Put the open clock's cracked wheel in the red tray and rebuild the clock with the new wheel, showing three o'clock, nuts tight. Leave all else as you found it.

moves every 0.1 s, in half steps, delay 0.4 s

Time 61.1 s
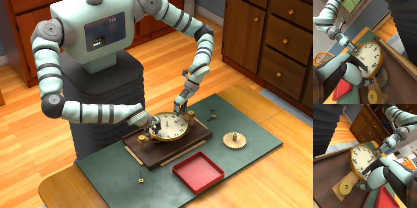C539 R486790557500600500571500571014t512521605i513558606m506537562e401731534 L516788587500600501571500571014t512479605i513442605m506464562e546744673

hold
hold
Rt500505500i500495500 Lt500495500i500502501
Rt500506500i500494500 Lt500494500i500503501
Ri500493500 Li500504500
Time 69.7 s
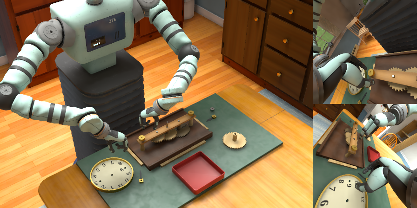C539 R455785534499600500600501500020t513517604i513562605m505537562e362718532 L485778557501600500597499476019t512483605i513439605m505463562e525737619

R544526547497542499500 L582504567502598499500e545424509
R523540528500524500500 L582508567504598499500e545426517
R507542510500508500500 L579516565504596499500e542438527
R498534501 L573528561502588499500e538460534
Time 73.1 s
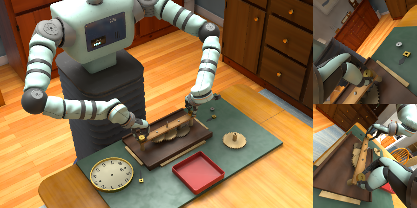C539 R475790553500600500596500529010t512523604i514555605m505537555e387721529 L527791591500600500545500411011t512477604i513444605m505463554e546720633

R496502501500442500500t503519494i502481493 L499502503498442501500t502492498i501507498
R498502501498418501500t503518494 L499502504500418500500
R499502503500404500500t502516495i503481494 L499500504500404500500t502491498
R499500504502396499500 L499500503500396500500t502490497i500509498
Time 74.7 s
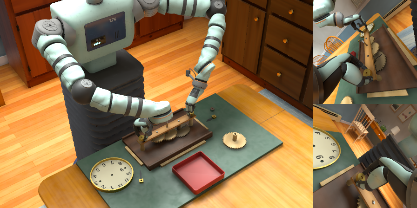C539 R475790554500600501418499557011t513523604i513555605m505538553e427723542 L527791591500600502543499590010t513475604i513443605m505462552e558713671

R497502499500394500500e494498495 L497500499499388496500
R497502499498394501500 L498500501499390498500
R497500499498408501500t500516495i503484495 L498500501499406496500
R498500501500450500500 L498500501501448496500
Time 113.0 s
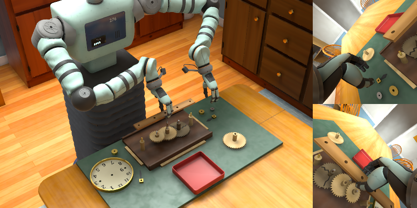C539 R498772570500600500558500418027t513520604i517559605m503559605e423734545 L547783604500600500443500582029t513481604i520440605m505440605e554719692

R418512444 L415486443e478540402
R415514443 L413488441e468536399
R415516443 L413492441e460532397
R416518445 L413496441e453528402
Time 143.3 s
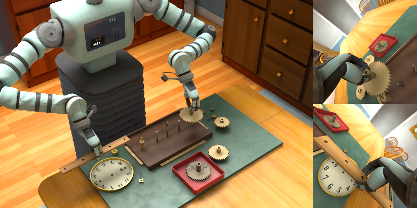C539 R433782524500600500557500418027t513519604i518559605m504559605e348715538 L524773579500600500442500582009t512470604i520449605m505449605e548739663

L499524503
hold
hold
L501502502
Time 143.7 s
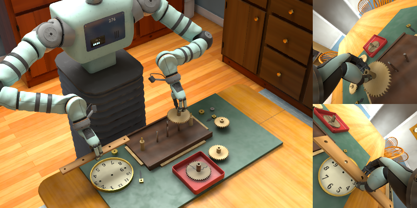C539 R433782524500600500557500418027t513519604i518559605m504559605e348715538 L513778581500600500442500582009t512470604i520449605m505449605e544745660

hold
hold
Lt503488496m500506497
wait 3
L501506502
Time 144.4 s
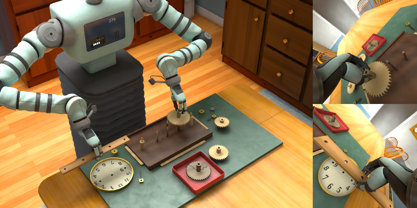C539 R433782524500600500557500418027t513519604i518559605m504559605e348715538 L513780581500600500443500582009t512470604i520449605m505449605e543746661

L500508500498500501500
L501510502
L501510502
L501510502
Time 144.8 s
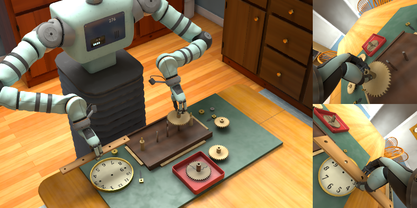C539 R433782524500600500557500418027t513519604i518559605m504559605e348715538 L513780581500600500443500582009t513471604i520448605m505449604e543746661

L501510502
L501510502
L499510503
L499510503
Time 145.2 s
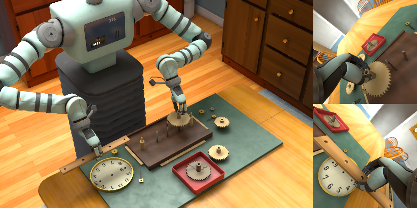C539 R433782524500600500557500418027t513519604i518559605m504559605e348715538 L513782581500600500443500582009t513471604i520448605m505449604e543747662

L501508502
hold
hold
hold
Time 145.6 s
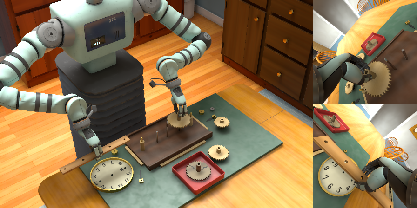C539 R433782524500600500557500418027t513519604i518559605m504559605e348715538 L513784581500600500443500582009t513471604i520448605m505449604e543747662

L499520503497500497500t501488496m500505498
L497540505494500494500e495508506
L497550505
L499550503
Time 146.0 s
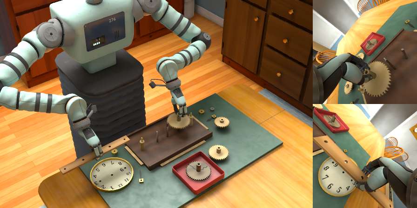C539 R433782524500600500557500418027t513519604i518559605m504559605e348715538 L513784581500600500443500582009t513471604i520448605m505449604e542748663

L501540502
L501526502
L499514503
hold
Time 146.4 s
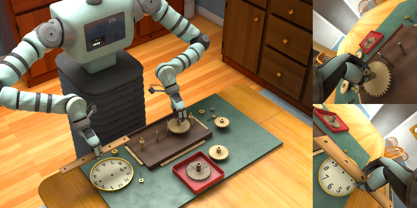C539 R433782524500600500557500418027t513519604i518559605m504559605e348716538 L513793581503600497443504582009t513471604i520448605m505449604e541750664

hold
Lt501491497i498506498m500504498
Lt500497499i499502499m500501499
Lt500501500i500499500m500499500
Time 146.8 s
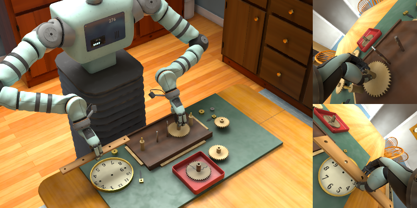C539 R433782524500600500557500418027t513519604i518559605m504559605e348715538 L513797581502600497443504582009t513471604i520449605m505449604e540751665

Lt500501500m500499500
Lt500502500i500498500m500498500
Lt500502500i500498500m500497500
Lt500507500i500494500m500494500
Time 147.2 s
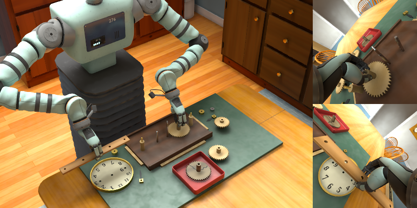C539 R433782524500600500557500418027t513519604i518559605m504559605e348715538 L513797581502600497443504582011t513471604i520448605m505448604e540751665

Lt500508500i500494500m500493500
Lm500496500
Lm500498501
hold
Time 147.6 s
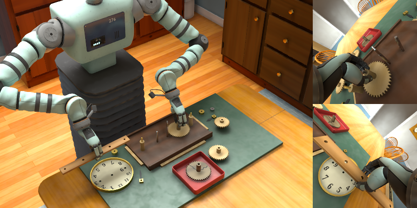C539 R433782524500600500557500418027t513519604i518559605m504559605e348715538 L513797581502600497443504582016t513474604i520445605m505446604e540751665

hold
L501498502
L501484502
L501466502
L500446500
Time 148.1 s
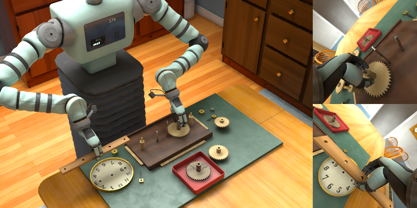C539 R433782524500600500557500418027t513519604i518559605m504559605e348715538 L513797581502600497443504582029t512481604i520440605m505440605e540751665

L505436496e516474485
L526454477e520466477
L550480457e521466473
L564502444503500501500
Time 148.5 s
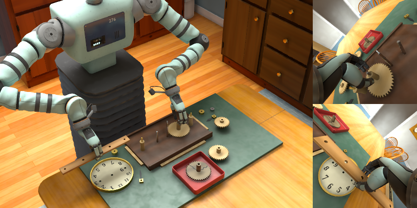C539 R433782524500600500557500418027t513519604i518559605m504559605e348715538 L513792581502600497443504582029t512481604i520440605m505440605e541751665

L571514438
L571518438501500502500
L571518440
L571518440
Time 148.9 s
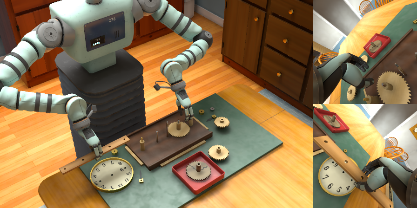C539 R433782524500600500557500418027t513519604i518559605m504559605e348715538 L521783575502600498443503582029t512481604i520440605m505440605e544745661

L569518439500500500500
L568518441
L561518447
L543520464498500501500
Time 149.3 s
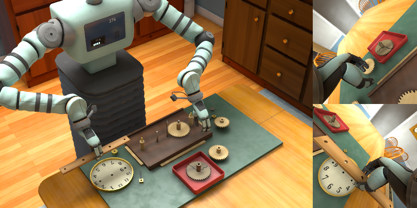C539 R433782524500600500557500418027t513519604i518559605m504559605e348715538 L537787560501600499443501582029t512481604i520440605m505440605e545741653

L523522480
L510514493
hold
hold
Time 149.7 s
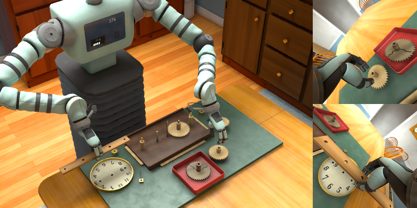C539 R433782524500600500557500418027t513519604i518559605m504559605e348715538 L551791548500600500442500582029t512481604i520440605m505440605e543738642

hold
hold
L499520503
L499536503
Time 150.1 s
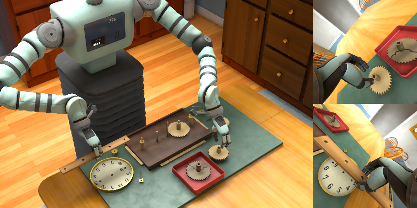C539 R433782524500600500557500418027t513519604i518559605m504559605e348715538 L553793546500600500443500582029t512481604i520440605m505440605e541738639

L499538503e493502492
L499532503e493500492
L499518503e496502493
L499508503
hold
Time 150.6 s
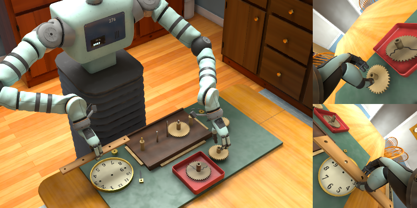C539 R433782524500600500557500418027t513519604i518559605m504559605e348715538 L553797546500600500442500582029t512481604i520440605m505440605e540740639

hold
L501500502t500497500i500502500m500503500
Lt500492500i500508500m500509500
Lt500489500i500512500m500511500
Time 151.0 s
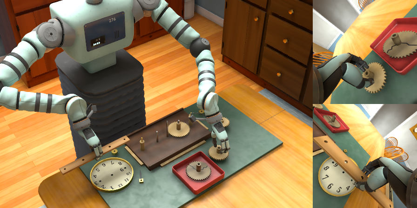C539 R433782524500600500557500418027t513519604i518559605m504559605e348715538 L552801546500600500442500582029t512481604i520440605m505440605e539741638

Lt500497500i500501500m500502499
Lt501492498i499503499m500503498
Lt501487496i499505498m500505497
L501500502t502486496i499507498m500507498
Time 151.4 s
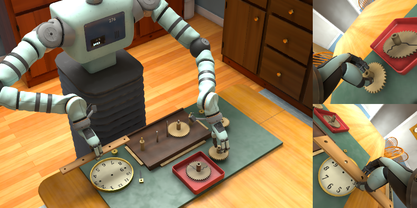C539 R433782524500600500557500418027t513519604i518559605m504559605e348715538 L553801546500600499442500582019t512477604i520444605m505445606e539741638

L501490502i499507498m500506498
L501476502t501489496i499508498m500506498
L499456503
L497438503
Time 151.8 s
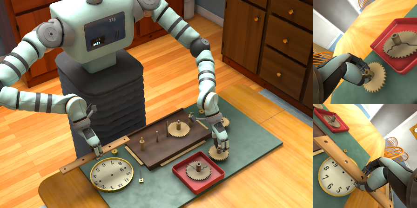C539 R433782524500600500557500418027t513519604i518559605m504559605e348715538 L553801546500600499442500582010t513471604i520447605m505449604e539741638

L488428508t501488496
L471430515
L446442529
L425456540e515490521
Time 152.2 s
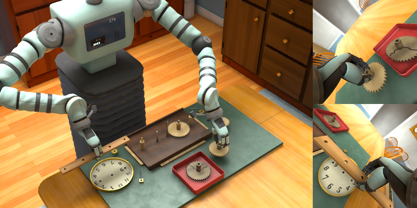C539 R433782524500600500557500418027t513519604i518559605m504559605e348715538 L552793546500600499442501582009t513471604i520448605m505450604e540739639

L414464546e511494515
L410466547503500501500
L412466546
L412466546
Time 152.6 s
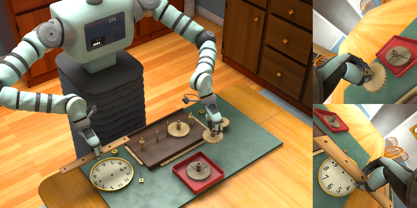C539 R433782524500600500557500418027t513519604i518559605m504559605e348715538 L544779551500600499442501582009t513471604i521448605m505450604e545735643

L410470547
L410478547
L416494545
L426512540
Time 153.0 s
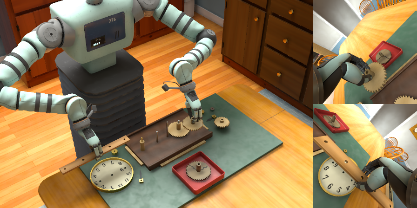C539 R433782524500600500557500418027t513519604i518559605m504559605e348715538 L524771560500600499442501582009t513471604i521448605m505450604e546735646

L453528525
L482536510
L495524504
hold
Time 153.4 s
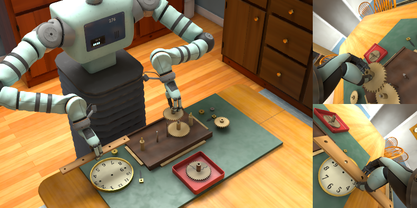C539 R433782524500600500557500418027t513519604i518559605m504559605e348715538 L505767570500600499442501582009t513471604i521448605m505450604e544738644

hold
hold
hold
hold
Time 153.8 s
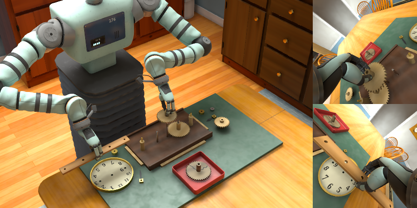C539 R433782524500600500557500418027t513519604i518559605m504559605e348715538 L501772572500600500442500582009t513471604i521448605m505450604e541742643

hold
L501504504
L501506504
L501508504
L501510504
L501512502
L501512502
L501510502
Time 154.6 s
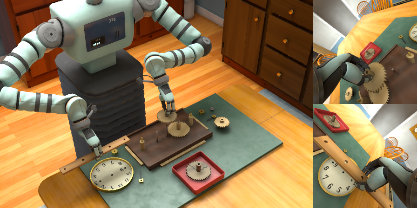C539 R433782524500600500557500418027t513519604i518559605m504559605e348715538 L501772572500600500442500582009t513471604i521448605m505450604e541742644

L501510502
L501512502
L501512502
L501510502
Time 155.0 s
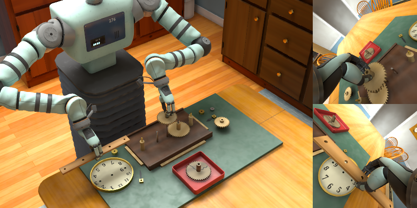C539 R433782524500600500557500418027t513519604i518559605m504559605e348715538 L501775572500600500442500582009t513471604i521448605m505450604e540743644

L499510503
L499512503
L501512502
L501508502
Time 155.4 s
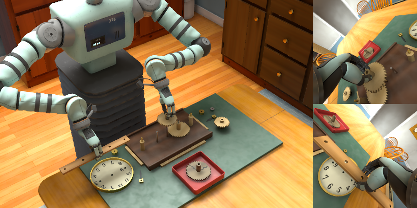C539 R433782524500600500557500418027t513519604i518559605m504559605e348715538 L501777572500600500442500582009t513471604i521448605m505450604e540744645

hold
L501502502
hold
hold
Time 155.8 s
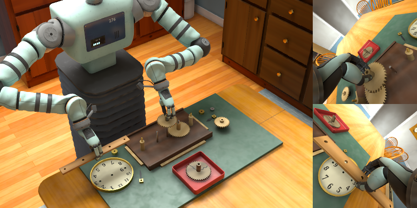C539 R433782524500600500557500418027t513519604i518559605m504559605e348715538 L501779572500600500442500582009t513471604i521448605m505450604e540745645

L499520504497500499500e503498503
L500538506494500500500
L500546506492500500500
L502552506494500500500
L501552504496500499500
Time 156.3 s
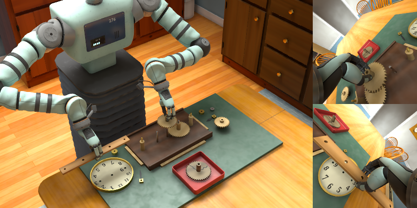C539 R433782524500600500557500418027t513519604i518559605m504559605e348715538 L501780572500600500442500582009t513471604i521448605m505450604e540745646

L499550504
L501538502
L501524502
L501512502
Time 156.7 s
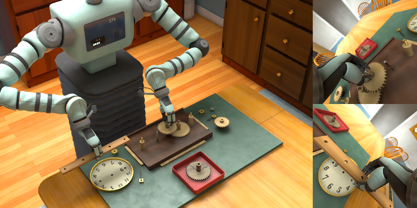C539 R433782524500600500557500418027t513519604i518559605m504559605e348715538 L501790573500600495442504582009t513471604i521448605m505450604e539748649

hold
Lt500493498i498506498m500502499
Rt500518495i499487496m501494498
Lt500495498i499504498
